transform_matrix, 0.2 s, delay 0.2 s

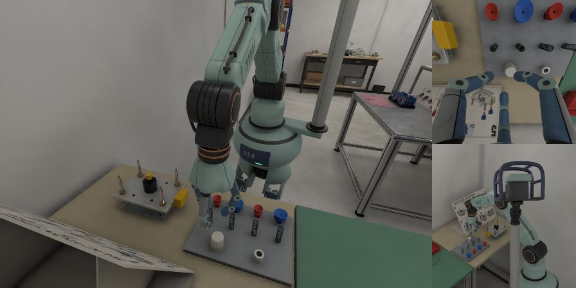R 558 103 110, 1 0 -100, 26 97 0, 42, tips 0 -29 147, 25 14 147, -25 15 147. Base. Camera 839 289 469, -74 -47 -48, -55 84 2
matrix: -0.966 0.260 0.007 0.558 0.260 0.966 -0.004 0.103 -0.008 -0.002 -1.000 0.110; gripper: 0.042; thumb: 0.000 -0.029 0.147; index: 0.025 0.014 0.147; middle: -0.025 0.015 0.147
base: 0.000 0.000 0.000

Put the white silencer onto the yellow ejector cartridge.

matrix: -0.964 0.267 0.010 0.559 0.268 0.964 0.006 0.122 -0.009 0.008 -1.000 0.082; gripper: 0.041; index: 0.024 0.013 0.147
